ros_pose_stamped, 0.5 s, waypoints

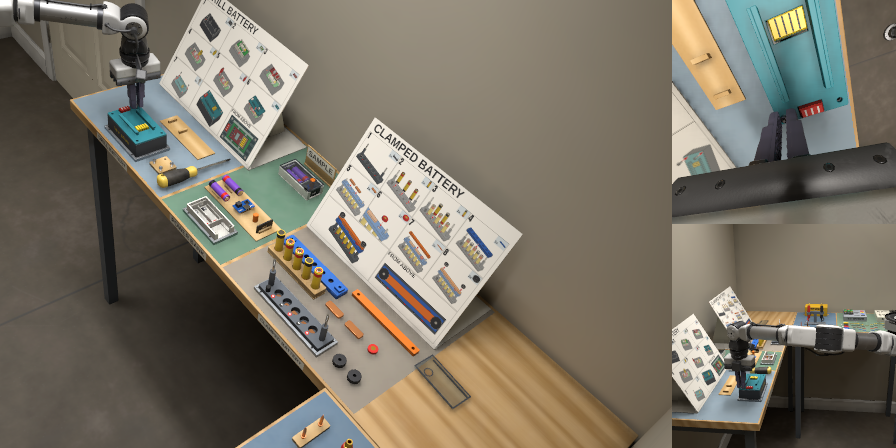R 849 73 64, 0 0 -100, -99 12 0, 8. Base. Camera 144 -1223 1111, 56 46 -69, 74 -65 17
pose: {position: {x: 0.8489, y: 0.0733, z: 0.0644}, orientation: {x: 0.662, y: -0.749, z: -0.001, w: 0.001}}
gripper: {position: 0.0077}
base: {forward: 0.0000, left: 0.0000, turn_left: 0.000}

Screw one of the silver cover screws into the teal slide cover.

pose: {position: {x: 0.8483, y: 0.0735, z: 0.0643}, orientation: {x: 0.175, y: -0.984, z: 0.000, w: 0.001}}
gripper: {position: 0.0000}
base: {forward: 0.0001, left: -0.0001, turn_left: 0.000}
